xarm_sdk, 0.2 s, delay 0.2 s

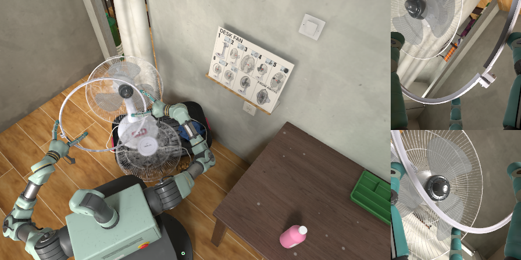R 619 -297 790, 70 69 -19, -6 33 94, 142, tips 0 -82 147, 71 41 146, -71 41 147. L 595 86 815, 78 -56 -28, 1 46 -89, 142, tips 0 82 147, 72 -41 147, -72 -41 147. Base. Camera -320 -155 1949, 48 -25 -84, -45 -89 0
right.set_servo_cartesian([618.9, -296.5, 789.8, 101.5, 15.9, 137.8])
right.set_gripper_position(850)
right.move_thumb(0.0, -82.2, 146.7)
right.move_index(71.2, 41.1, 146.3)
right.move_middle(-71.2, 41.2, 146.6)
left.set_servo_cartesian([595.3, 85.8, 814.5, -107.4, 21.1, -132.3])
left.set_gripper_position(850)
left.move_thumb(0.0, 82.1, 146.5)
left.move_index(71.5, -41.2, 146.6)
left.move_middle(-71.5, -41.2, 146.6)
base.move(0.0, 0.0, 0.0)

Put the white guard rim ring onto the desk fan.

right.set_servo_cartesian([618.6, -293.2, 790.4, 100.9, 15.4, 138.5])
right.set_gripper_position(799)
right.move_thumb(0.0, -71.3, 150.2)
right.move_index(71.6, 41.0, 146.1)
right.move_middle(-61.1, 37.2, 150.4)
left.set_servo_cartesian([594.1, 77.9, 814.3, -107.2, 20.7, -133.2])
left.set_gripper_position(801)
left.move_thumb(0.0, 73.6, 149.6)
left.move_index(71.6, -41.2, 146.5)
left.move_middle(-56.6, -37.2, 150.6)
base.move(69.6, -50.6, -7.9)
